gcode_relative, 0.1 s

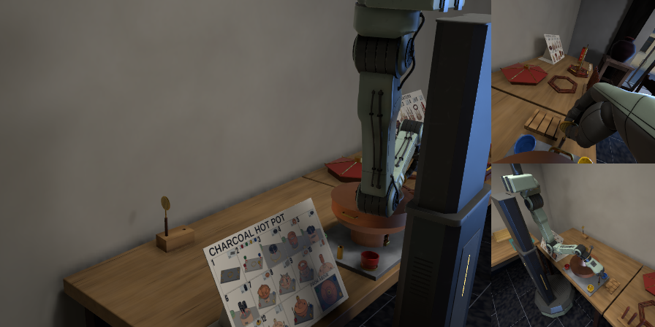R 210 -566 200, 29 -11 -95, -14 -99 7, 0, tips 19 45 148, 30 62 150, 8 64 149, -13 51 67. Base. Camera -448 1199 872, 57 -75 -34, -79 -61 2

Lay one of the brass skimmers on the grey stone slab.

G91 G1 X0.0 Y-0.1 Z-2.8
